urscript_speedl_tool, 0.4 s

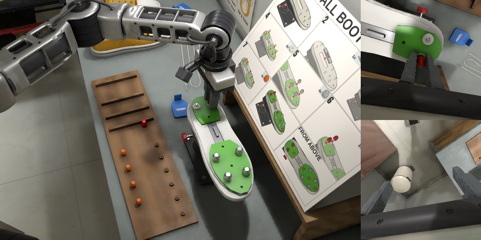R -146 517 91, 0 100 0, 9 0 100, 110. L 76 695 604, 0 100 0, -38 0 92, 17. Base. Camera 873, 0 79 61, 100 0 0

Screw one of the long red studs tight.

speedl(in_tool([0.000, 0.000, 0.000, 0.00, 0.00, 0.00]), a=5) # right
rq_move(0) # right
speedl(in_tool([-0.001, 0.001, 0.000, 0.00, 0.00, 0.89]), a=5) # left
rq_move(234) # left
set_base([0.000, 0.000, 0.000])
